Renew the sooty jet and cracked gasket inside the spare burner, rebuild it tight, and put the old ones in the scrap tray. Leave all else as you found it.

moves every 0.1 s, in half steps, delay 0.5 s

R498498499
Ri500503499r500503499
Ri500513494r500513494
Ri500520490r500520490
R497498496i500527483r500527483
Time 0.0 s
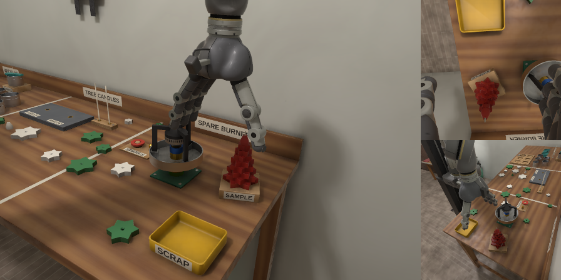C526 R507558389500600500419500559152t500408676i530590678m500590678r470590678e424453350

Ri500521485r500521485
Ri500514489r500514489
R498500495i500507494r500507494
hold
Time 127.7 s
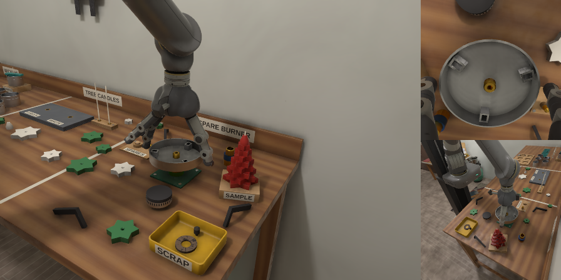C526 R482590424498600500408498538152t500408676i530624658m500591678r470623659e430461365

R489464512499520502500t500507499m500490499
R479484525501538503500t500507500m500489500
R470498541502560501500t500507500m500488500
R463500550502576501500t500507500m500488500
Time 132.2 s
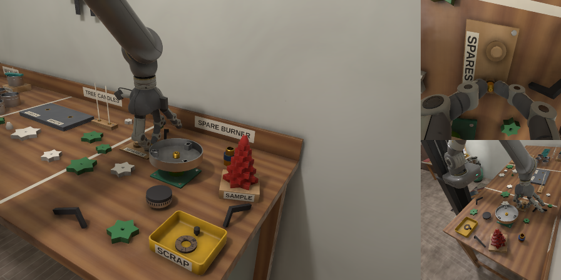C526 R460600454503600506539494592007t500483675i530621660m500513677r470620661e417466388

R529422456500490500500i500493504m500480491r500494504
R547440432500484500500i500492504r500493504
R561464415500480500500
R564484410497478501500i500494503r500498501
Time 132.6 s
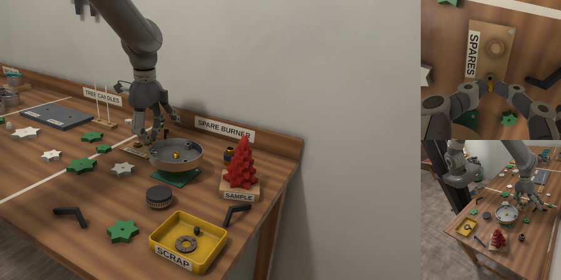C526 R461594454503600506539493592006t500483675i530611668m500513677r470611668e416464385

R558494416497478501500i500494503r500498501
R546500434500484500500
R531502453500490500500
R516512475498494499500
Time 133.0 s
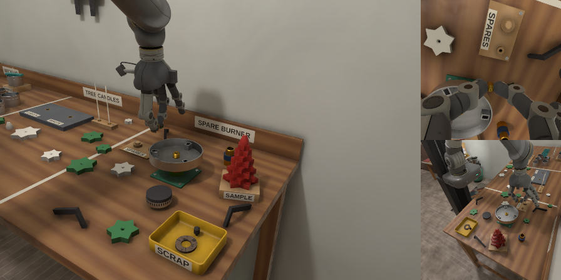C526 R469579442503600507530493595006t500483675i530601673m500513677r470602673e414457374

R505524491
R498530499
R498528499
R498518499
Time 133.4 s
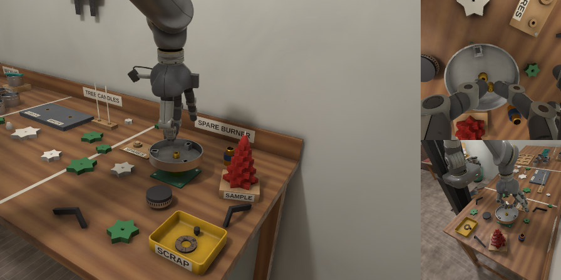C526 R481578426501600507516493598006t500483675i530595676m500513677r470600675e418455366

hold
hold
hold
R498508499
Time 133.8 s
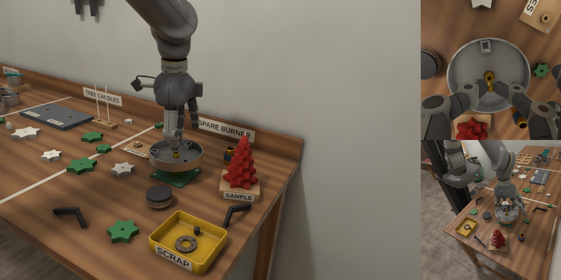C526 R483583424501600506514494599006t500483675i530595677m500513677r470599675e420456366

R498514499
R497518498498500499500
R498516499
R498510499500500500500
hold
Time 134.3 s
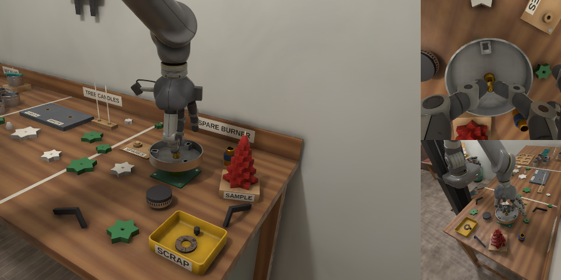C526 R483585424502600506514494599006t500483675i530595677m500513677r470599675e421457367

hold
R498506499t500510496m500485494r500499500
Rt500503499m500495498
Rt500499500m500501500r500501500
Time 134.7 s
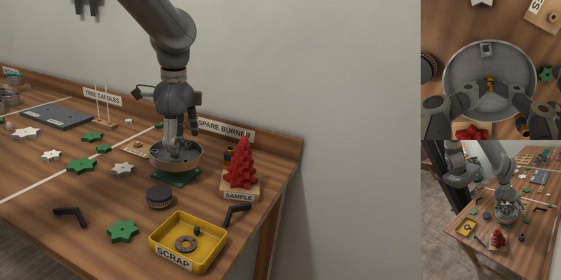C526 R482588424502600505514495599006t500484675i530595677m500513677r470599675e422458368

R498504499t500498500m500502500r500501500
R498500499t500497500m500502500
R498494499t500496500m500503500
R498482499t500486500i500515492m500513500r500512493
R498470499t500488500i500522487r500518488
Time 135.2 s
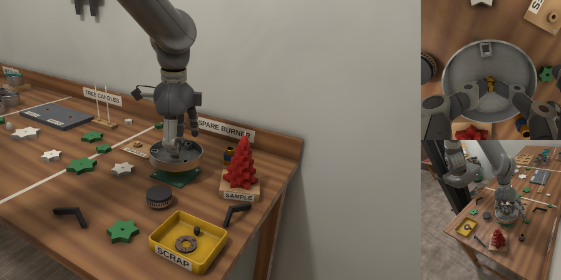C526 R482588424502600505514494599007t500483675i530595677m500514678r470598675e422458368

R500464500i500522486r500517488
R503468502500496500500i500515489r500513489
R518482508500484500500i500509492r500509493
R539494517497468501500i500506495r500506495
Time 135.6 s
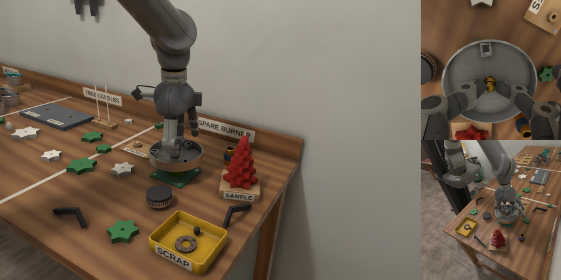C526 R482588424502600505514495599015t500479675i530595676m500518678r470600675e422458368

R566502530496446500500
R587502541496428500500
R600500546496418500500r500503497
R603500546497416498500
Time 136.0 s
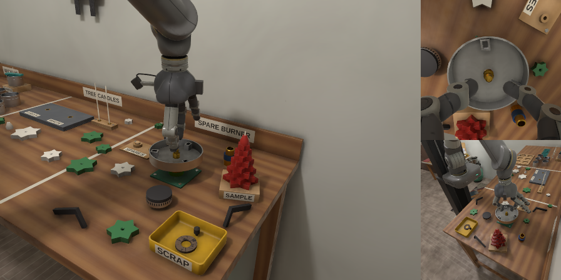C526 R483580424502600506511494599036t500469675i530620661m500529678r470620661e420456366

R586502539499426497500
R566502530499442497500
R540514518500464496500r500504496
R517530510500484496500
